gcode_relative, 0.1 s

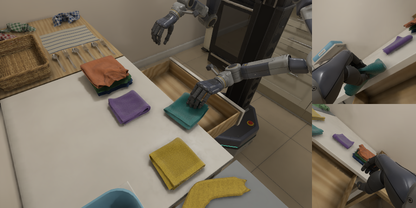R 467 -199 904, 34 5 -94, 93 13 34, 34, tips 15 22 125, 21 71 125, 4 71 125, -13 72 122, -28 74 109. L 575 160 820, 72 0 -70, -70 0 -72, 3, tips 15 -35 125, 22 -54 127, 3 -52 127, -13 -48 122, -28 -49 109. Base. Camera 1031 567 1415, -40 -58 -71, -82 57 0

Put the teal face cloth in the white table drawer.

T1 G91 G1 X0.0 Y0.0 Z0.0 A0.0 B0.0 C0.0 S33.8
T2 G91 G1 X-4.4 Y-0.5 Z3.8 A-0.4 B0.3 C0.0 S0.0
